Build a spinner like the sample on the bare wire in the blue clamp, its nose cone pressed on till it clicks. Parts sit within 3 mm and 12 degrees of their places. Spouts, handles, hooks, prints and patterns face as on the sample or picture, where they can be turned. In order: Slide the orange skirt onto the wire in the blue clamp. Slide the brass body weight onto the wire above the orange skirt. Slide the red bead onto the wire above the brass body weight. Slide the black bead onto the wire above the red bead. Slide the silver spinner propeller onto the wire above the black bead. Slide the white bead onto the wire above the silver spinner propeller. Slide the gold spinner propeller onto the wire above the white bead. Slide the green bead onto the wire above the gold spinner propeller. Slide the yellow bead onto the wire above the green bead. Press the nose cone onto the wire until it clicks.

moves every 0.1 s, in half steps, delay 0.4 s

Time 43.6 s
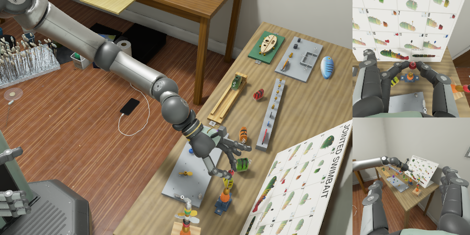C548 R425662357593506535536484408126t500425645i523574647m500574647r477574647e310711347 L547722400568558456446500416013t500519645i523415643m500489647r477419644e452696496

L498534501e501500496
L499524502
L499516502
L498506501
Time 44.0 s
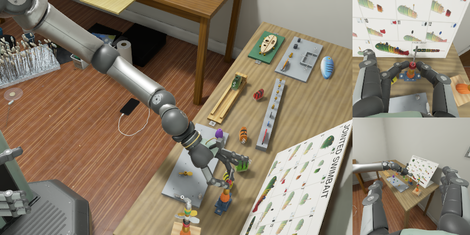C548 R425662357593506535536484408126t500425645i523574647m500574647r477574647e310710347 L547734400568558456445500416013t500519645i523415643m500489647r477419644e450698495

hold
hold
Lt500496499i500497498m500505498
L498498501t500499500i500499500m500501500
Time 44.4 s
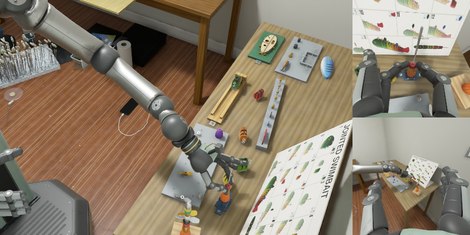C548 R425662357593506535536484408126t500425645i523574647m500574647r477574647e310710347 L547739400568558456445500416013t500519645i523415643m500489647r477419644e449699495

Lt500501500m500499500
hold
Lt500501500m500499500
Lt500502500m500499500r500499499
Lt500505499i500496498m500494499r500495497
Lt500507499i500490493m500490499r500487493
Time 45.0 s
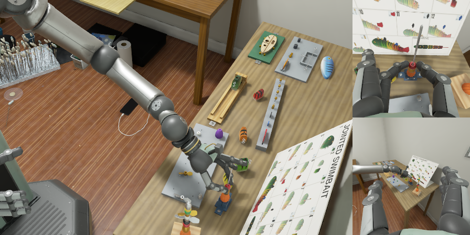C548 R425662357593506535536484408126t500425645i523574647m500574647r477574647e310710347 L547739400568558456446500416016t500520646i523415643m500487647r477419644e449699495

Lt500505500i500488491r500487492
Lt500502500i500492494r500487491
Lt500499500r500490492
Li500491492r500492494
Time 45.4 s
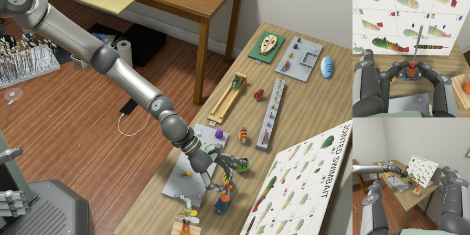C548 R426662357593506535536484408126t500425645i523574647m500574647r477574647e310710347 L547739400568558456446500416019t500522646i523414642m500486647r477418643e449699495

L489496507
L475494515r500498498
L463494533500498500500
L457496555500496500500
